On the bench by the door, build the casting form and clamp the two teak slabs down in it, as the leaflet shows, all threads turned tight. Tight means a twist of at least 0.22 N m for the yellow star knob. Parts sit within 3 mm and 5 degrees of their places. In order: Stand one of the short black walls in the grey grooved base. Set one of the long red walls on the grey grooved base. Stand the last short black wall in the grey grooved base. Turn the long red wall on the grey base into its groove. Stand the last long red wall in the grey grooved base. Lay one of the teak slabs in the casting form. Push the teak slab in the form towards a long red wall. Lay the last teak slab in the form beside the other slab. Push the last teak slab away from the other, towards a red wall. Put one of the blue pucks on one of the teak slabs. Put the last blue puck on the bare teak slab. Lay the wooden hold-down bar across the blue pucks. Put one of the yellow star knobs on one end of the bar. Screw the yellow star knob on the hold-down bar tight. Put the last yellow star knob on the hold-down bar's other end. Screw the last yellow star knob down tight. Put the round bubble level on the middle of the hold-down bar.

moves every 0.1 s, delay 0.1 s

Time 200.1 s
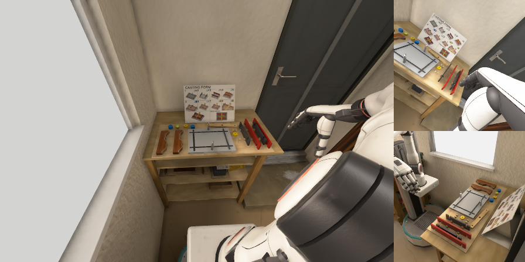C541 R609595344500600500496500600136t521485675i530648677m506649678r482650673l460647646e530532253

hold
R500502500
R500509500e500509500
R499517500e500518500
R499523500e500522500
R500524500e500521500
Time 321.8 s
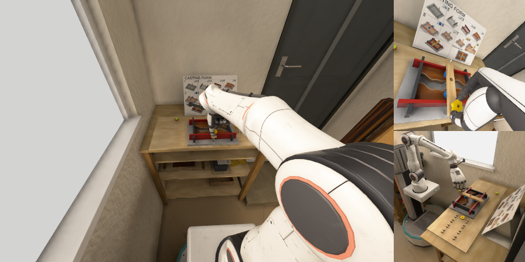C541 R522620387500600498545501589013t522542676i522588678m509564589r485560580l469560572e533532258

R500500499t501504499i501496499
Rt500499500i500501500
Rt500499500
Rt500498500i500501500
Rt500497500i500502500
Rt500495500i500506500m500499503r500499502l500499502
Ri499507499r501496504l500500504
Rt500499501i499504500m500500508r500498508l501498505
Rm499500509r500499506l502497508
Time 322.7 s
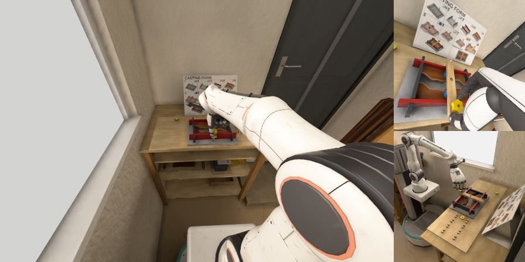C541 R521621387500600498545502589022t521536676i521596678m509563591r486557583l468559575e533532258

R499499499t500501500r500500504l501498505
R489498497501500500500m499501505r500500503
R483497494m500500503r500500503l500500503
R502498488501500500500m500500503r500500503
R526499485m500500503r500500503
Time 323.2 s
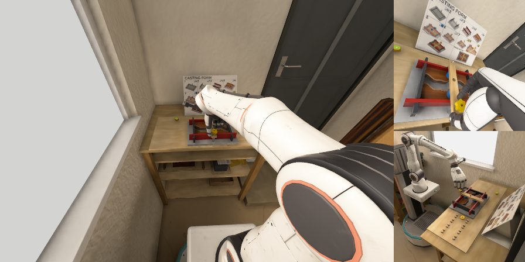C541 R517620386500600500545500589023t521537676i521600679m509562601r486557590l469557582e534532255

R531500497i500494499m500500503r500500503l501499501
R518500514i500493498m500500503l501499501
R493500523i500498499
R473500519
R471499502i500501501m500500501
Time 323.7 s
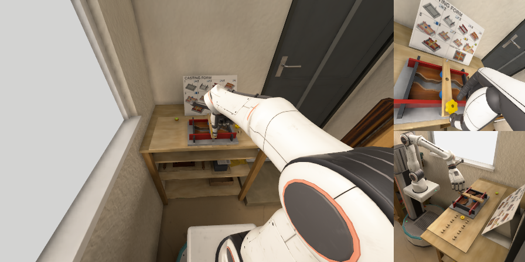C541 R520620390500600499545501589026t518532677i522596677m509562605r486557594l470556585e533532261

R484500484t504505500
R509499475
R529499480
R531500497t499500500
R518500514i499494499
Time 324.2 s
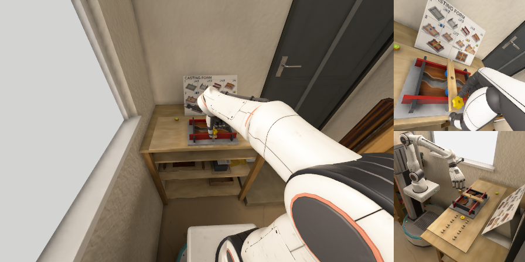C541 R524620383500600500545500589022t522537677i522599679m509562606r486557594l470555585e534532253

R493499523i500498499
R472499519
R471499502t504502500
R484500484t505505499
R509499476t501502500
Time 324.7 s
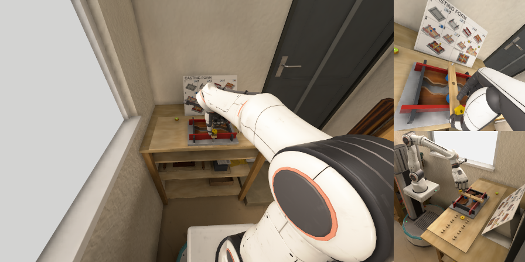C541 R517620387500600499545500589022t521536677i522596678m509562606r486557594l470555585e533532258

R529499480
R531500497t499500500i499497500
R517500514i499495500
R492500523i499499500
R473500519
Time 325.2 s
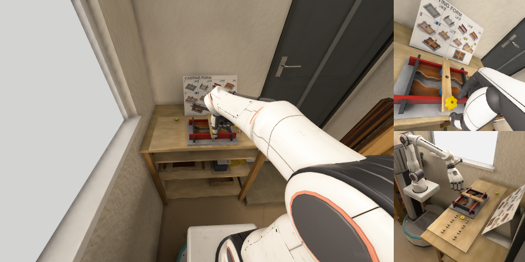C541 R524620389499600499545501589024t518534677i521597678m509562605r486557594l470555585e533532258

R471499501t504503500
R484500484t505505500
R509499476t501502500
R529499480
R531500497t499500500i500496499
